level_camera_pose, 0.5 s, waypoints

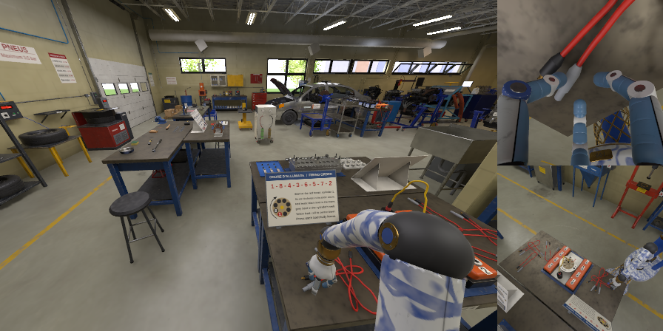R 271 716 369, -2 100 -4, 40 -3 -92, 39, tips 0 -27 147, 24 14 147, -24 13 147. Base. Camera 752, 0 46 89, 100 0 0
R568679342498600496540497408039t500500500i500500500m500500500 B500500500

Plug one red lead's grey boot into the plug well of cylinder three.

R567684343499600497540497408039
